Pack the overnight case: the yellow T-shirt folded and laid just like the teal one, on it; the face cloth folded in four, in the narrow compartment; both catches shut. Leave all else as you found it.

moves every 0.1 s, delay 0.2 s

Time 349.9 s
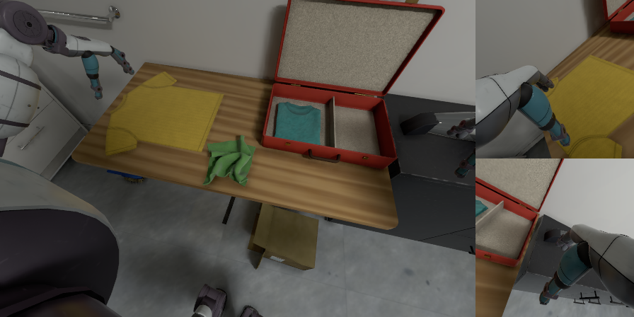C557 R647606326500600501543499590119t521486652i530630654m506630655e638601198 L393605395500600501458501409119t521513652i530370654m506370654e351599275 E525558

hold
B500501500
B500503501
B501507502
B501511504
B501514505
B501517506
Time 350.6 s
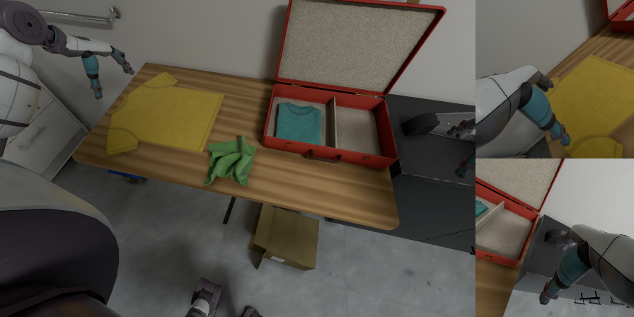C557 R647606326500600501543499590119t521486652i530630654m506630655e637601198 L393604395500600501458501409119t521513652i530370654m506370654e350599275 E525558

B502521507
B502524508
B502527509
B502529509
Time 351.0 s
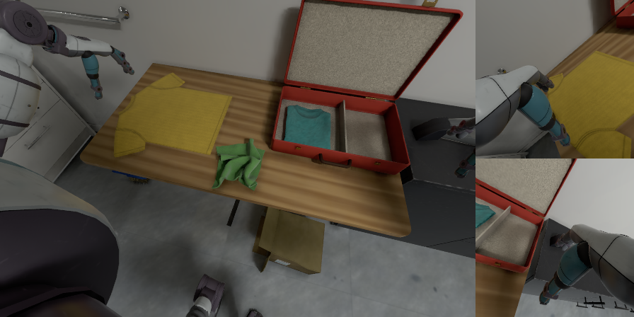C557 R647606326500600501543499590119t521486652i530630654m506630655e638601198 L393604395500600501458501409119t521513652i530370654m506370654e350599275 E525558

B502532510
B503534511
B503536512
B503537513
